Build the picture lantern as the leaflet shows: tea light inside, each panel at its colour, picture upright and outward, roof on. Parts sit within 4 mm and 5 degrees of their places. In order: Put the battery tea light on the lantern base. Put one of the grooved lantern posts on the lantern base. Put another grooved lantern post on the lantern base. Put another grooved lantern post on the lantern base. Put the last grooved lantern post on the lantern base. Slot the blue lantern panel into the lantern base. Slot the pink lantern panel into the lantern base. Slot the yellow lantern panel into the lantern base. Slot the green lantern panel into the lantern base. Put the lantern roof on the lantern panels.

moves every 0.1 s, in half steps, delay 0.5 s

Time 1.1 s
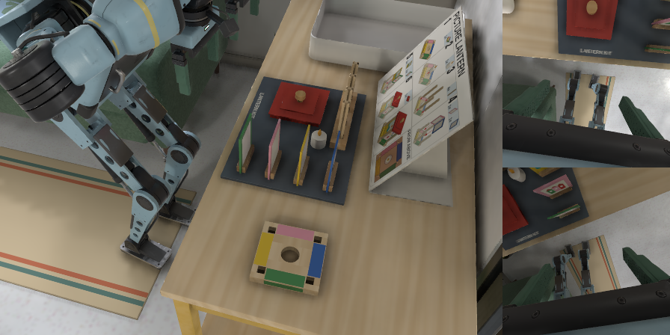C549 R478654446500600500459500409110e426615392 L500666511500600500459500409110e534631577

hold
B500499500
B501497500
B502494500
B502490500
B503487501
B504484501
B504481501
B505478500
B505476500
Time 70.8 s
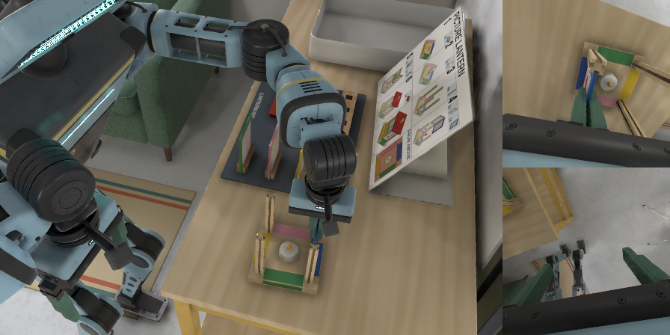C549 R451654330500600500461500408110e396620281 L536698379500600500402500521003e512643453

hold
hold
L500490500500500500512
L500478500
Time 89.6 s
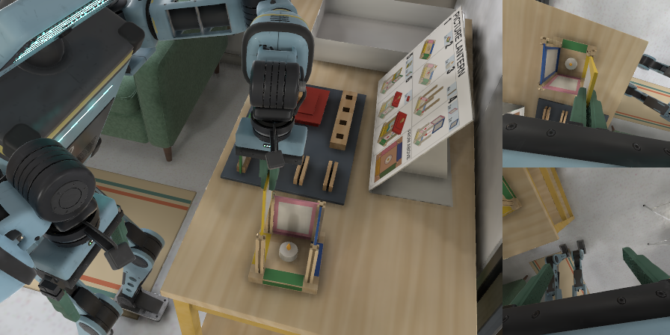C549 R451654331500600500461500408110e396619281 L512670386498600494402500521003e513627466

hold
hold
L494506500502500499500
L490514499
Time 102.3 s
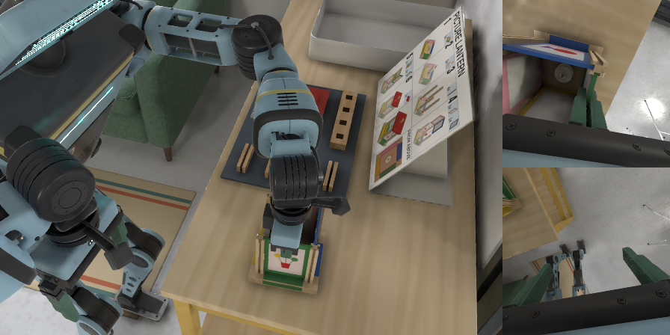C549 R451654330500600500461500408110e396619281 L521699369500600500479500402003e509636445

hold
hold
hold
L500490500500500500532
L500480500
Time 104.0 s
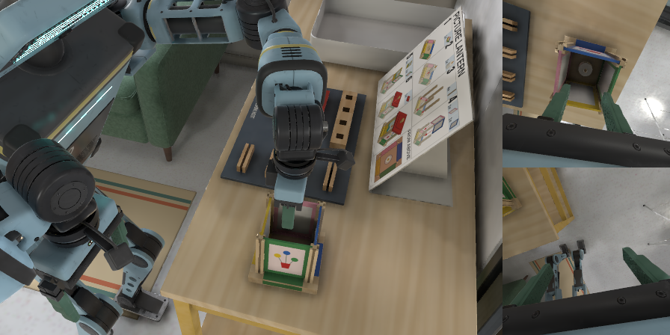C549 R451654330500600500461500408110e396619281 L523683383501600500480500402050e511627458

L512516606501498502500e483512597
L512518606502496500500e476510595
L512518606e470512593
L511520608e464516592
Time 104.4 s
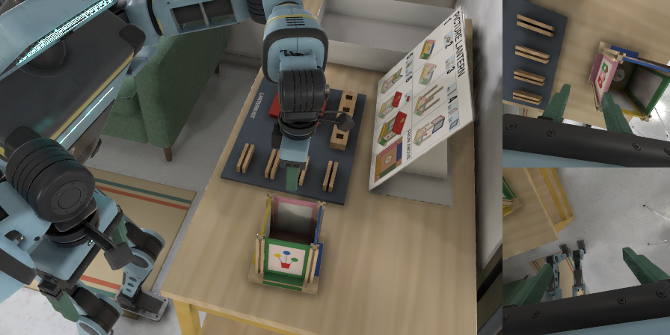C549 R451654330500600500461500408110e396620281 L526684406501600500481500402050e513627480

L514512605500498500500
L512518606
L512518606
L512518606501498502500
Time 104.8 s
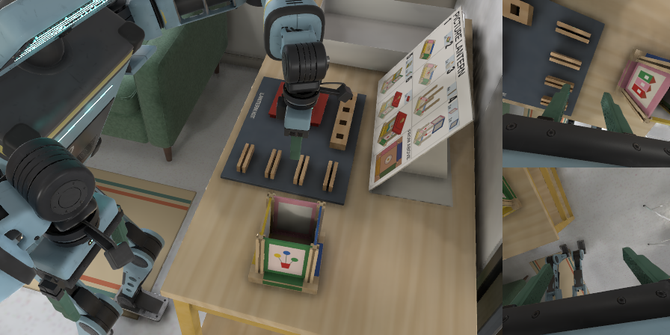C549 R451654330500600500461500408110e396619281 L529688429501600500483500401050e510630502

L512516606
L512516606500496500500e445516562
L512520606e442514557
L512522604e446514550
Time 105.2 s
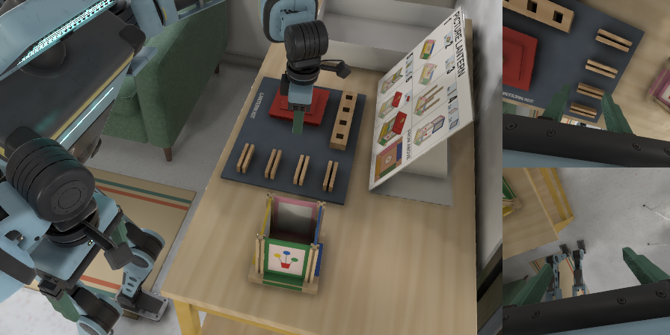C549 R451654330500600500461500408110e396620281 L531691452501600500484500401050e501634521

L511528600502498500500
L512530592
L507536570
L505538545
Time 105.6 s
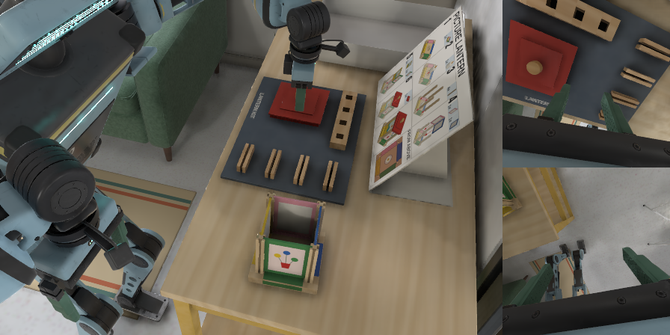C549 R451654330500600500461500408110e396619281 L534695475500600499486499401050e490639536

L503534521
L500524506
L500512500
hold
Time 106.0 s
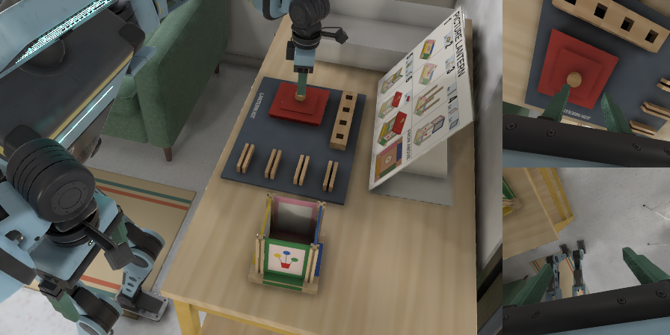C549 R451654330500600500461500408110e396619281 L537701496500600500487500401050e479642545

hold
L500508498
L500518498
L500530500500498500500
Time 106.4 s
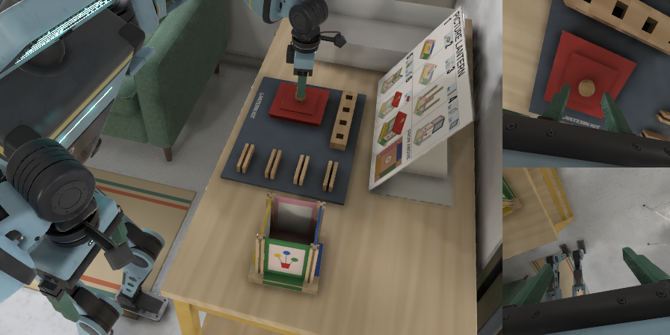C549 R451654330500600500461500408110e396619281 L537707500500600500487500401050e477644547

L500536500
L498534500
L498522500
L500510500
hold
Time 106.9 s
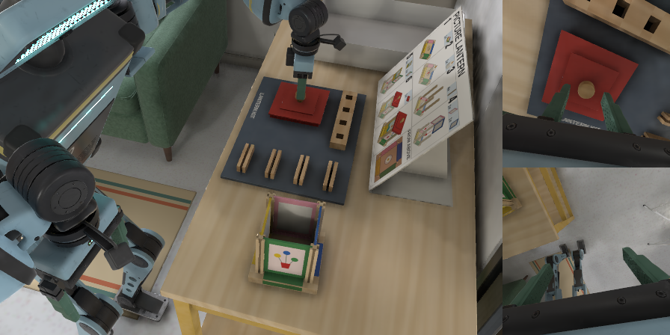C549 R451654330500600500461500408110e396619281 L537709500500600500487500401050e477644547

hold
hold
L500500500500500500460
L500500500500500500460
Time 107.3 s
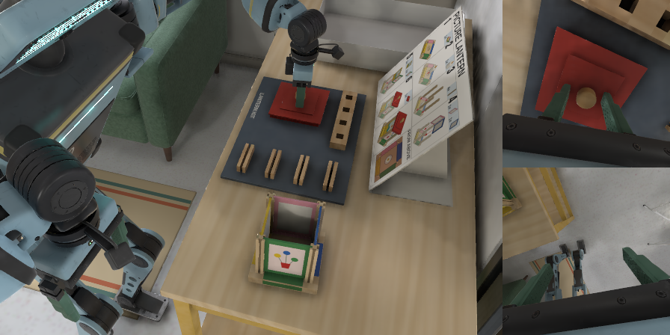C549 R451654330500600500461500408110e396619281 L537716500500600500488500401050e478645546

L500500500500500500460
hold
hold
hold
L500500500500500500460
L500500500500500500471
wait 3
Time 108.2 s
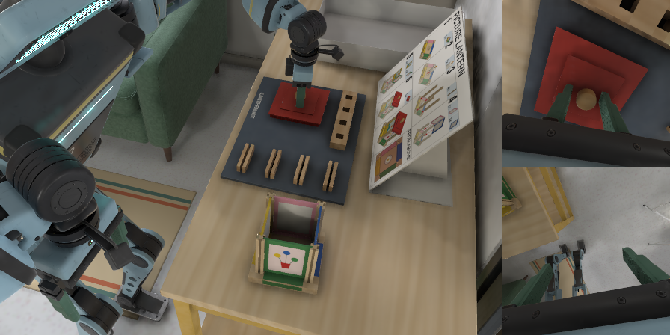C549 R451654330500600500461500408110e396619281 L537716500500600500488500401036e478645546

hold
L500492500
L499482498
L498470485
L496462466
L492460442500498500500
L489462423
L490460411500498500500e543480470
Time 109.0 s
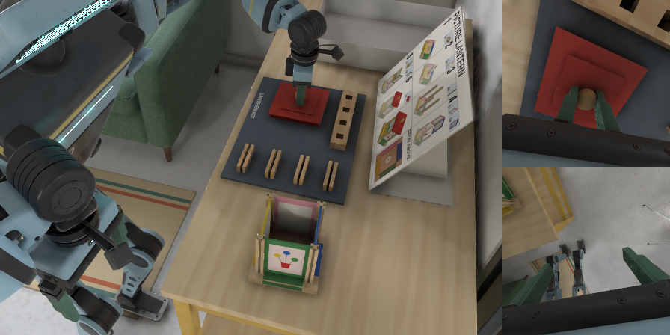C549 R451654330500600500461500408110e396619281 L537716500500600500488500401026e478645546

L488460408500498500500e547476462
L487458406500498500500e548476457
L485460405500498502500e550478451
L488458404498498501500e549476446
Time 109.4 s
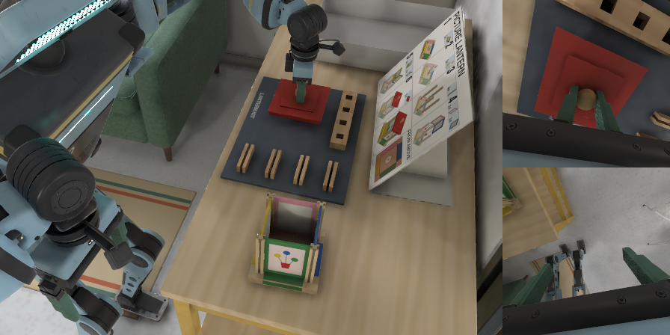C549 R451654330500600500461500408110e396619281 L536708493500600500488500401026e480644545

L488460404500496500500e548476440
L487458406e545472437
L487458406500498500500
L487458406498498500500
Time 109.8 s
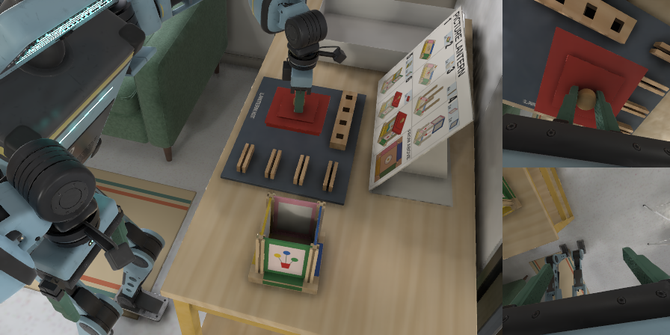C549 R451654330500600500461500408110e396619281 L533700473500600501490501401026e489640537

L487460406
L488462410500498500500
L489462415500496500500e526472422
L490468427e516470436
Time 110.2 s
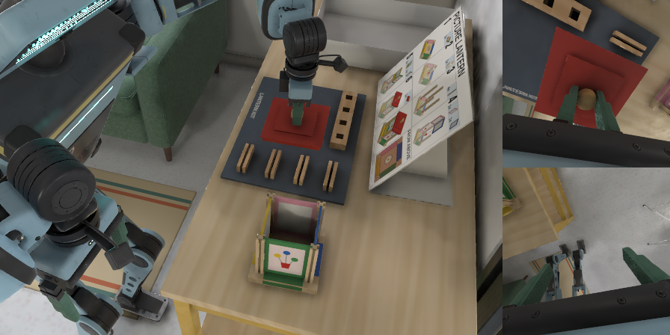C549 R451654330500600500461500408110e396619281 L530691453500600501492501400026e500634524

L492474442
L493486461
L498488477
hold
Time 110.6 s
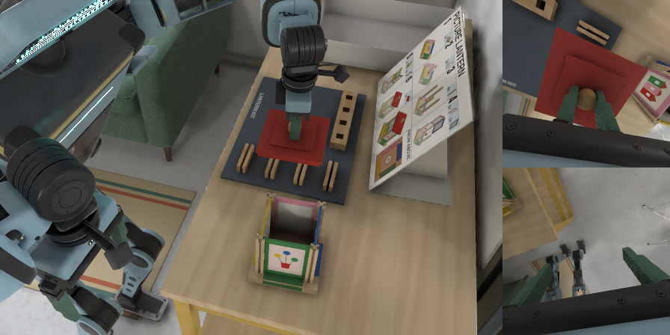C549 R451654330500600500461500408110e396619281 L527683433500600500494500400026e508629507

L500498498
L500500500500498500500
hold
hold
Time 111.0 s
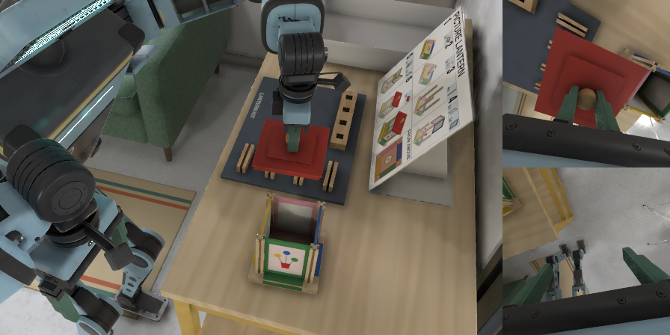C549 R451654330500600500461500408110e396619281 L525677420500600500495500400026e510624496

L500500492
L499502479
L498502460
L498504442
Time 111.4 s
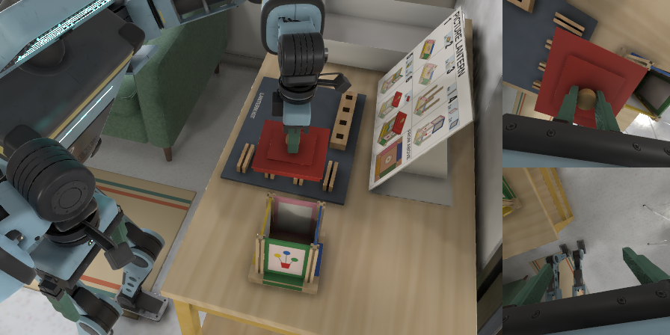C549 R451654330500600500461500408110e396619281 L525677419500600500495500400026e511624495

L498506421
L498508404498500500500e504496410
L497508398
L498508404
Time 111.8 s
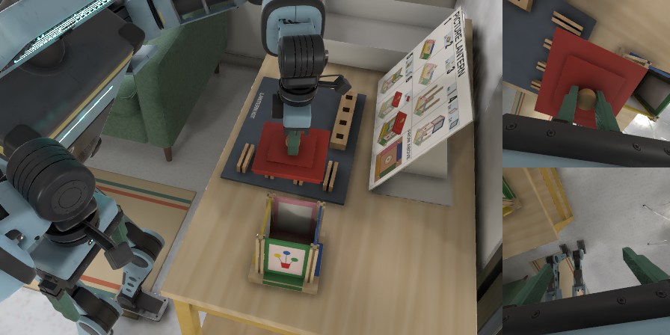C549 R451654331500600500461500408110e396619281 L525677417500600500496500400026e511624493

L498512419
L499520440
L500522469
L501520490
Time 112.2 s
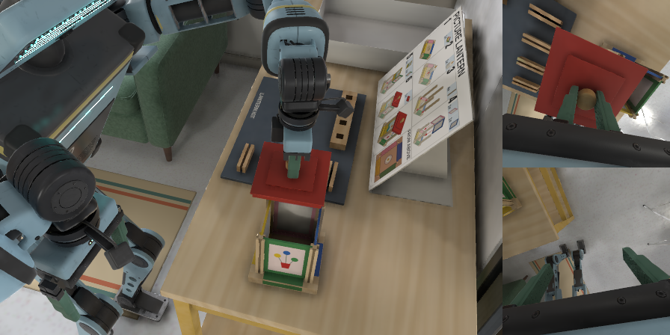C549 R451654330500600500461500408110e396619281 L525678401500600500496500400026e513624477

L500518498
L500516500
L500514500
L500512500
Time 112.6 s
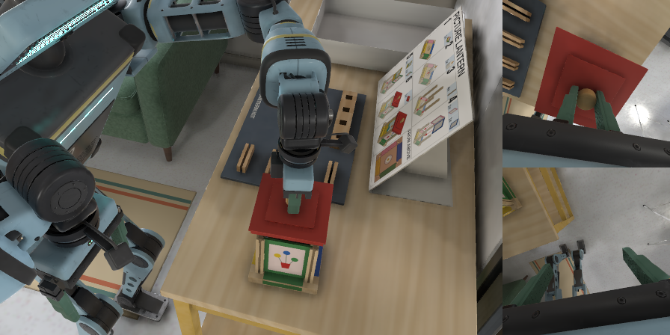C549 R451654330500600500461500408110e396619281 L524681383500600500496500400026e511626460

hold
hold
L500502500500500500516
hold
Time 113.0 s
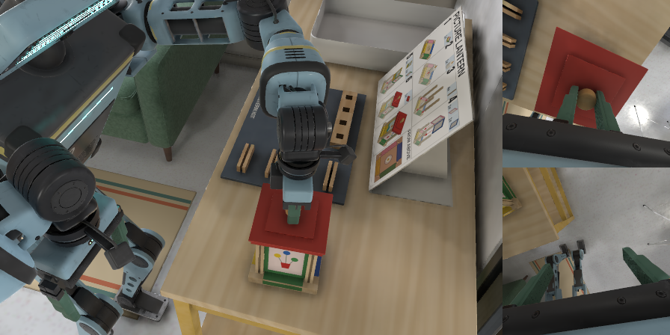C549 R451654330500600500461500408110e396619281 L524685382500600499496499400026e512628458

hold
hold
hold
hold
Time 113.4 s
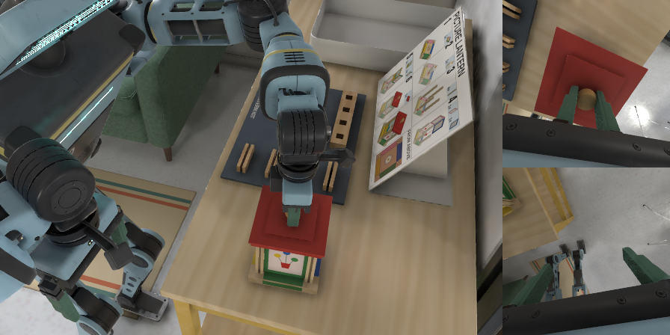C549 R451654330500600500461500408110e396619281 L524687382500600500496500400026e512629458

L500492500
L500480500e497486503
L500462502e495476505
L496448507e495470505
L485444525e497470528
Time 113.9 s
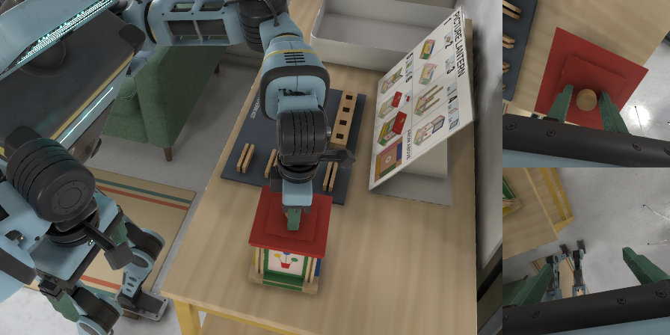C549 R451654330500600500461500408110e396619281 L524687382500600500496500400042e512629458

L476438545e499466551
L466450568500500502500e501470570
L462458577
L465468572
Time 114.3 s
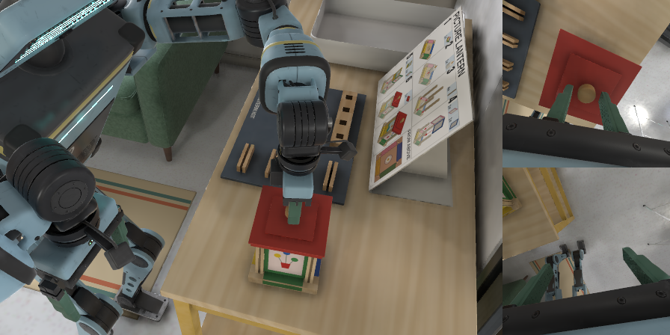C549 R451654330500600500461500408110e396619281 L524681382500600500496500400042e511626459

L471476557
L480484538
L488490524
hold
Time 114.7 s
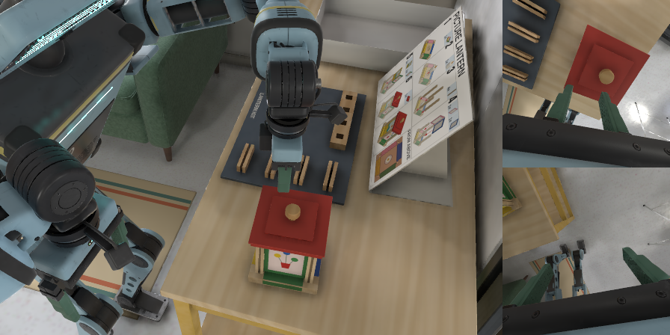C549 R451654330500600500461500408110e396619281 L518670393500600499496499400042e511620468

hold
L500500500
hold
hold
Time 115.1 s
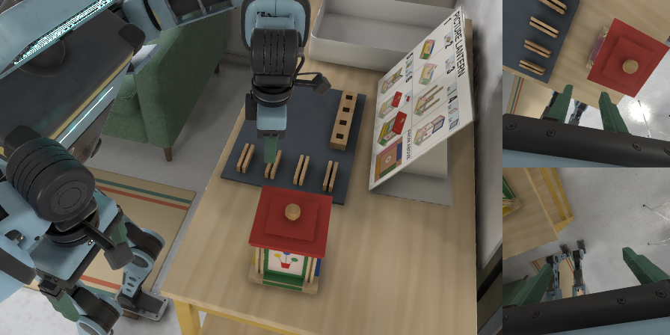C549 R451654330500600500461500408110e396619281 L513665404500600499496499400042e510617481

hold
hold
hold
hold
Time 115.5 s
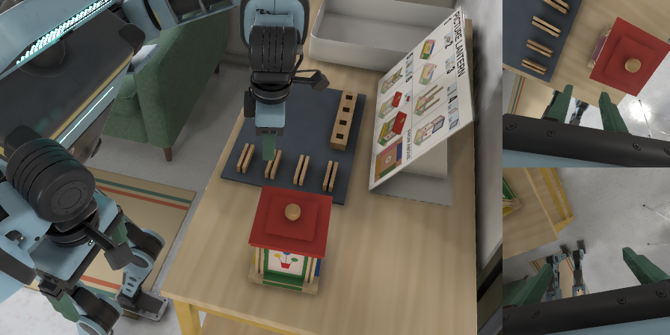C549 R451654330500600500461500408110e396619281 L513664405500600499496499400042e510617482

hold
hold
hold
hold
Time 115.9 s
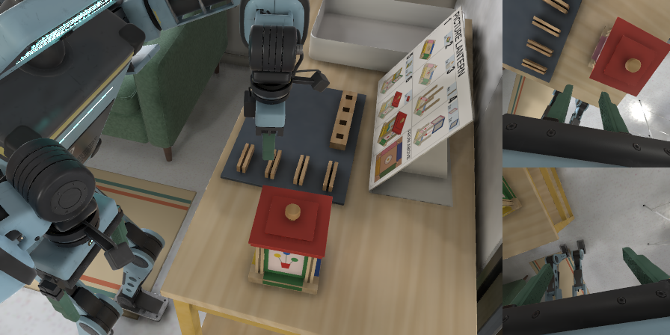C549 R451654330500600500461500408110e396619281 L513664405500600499496499400042e510617482

done
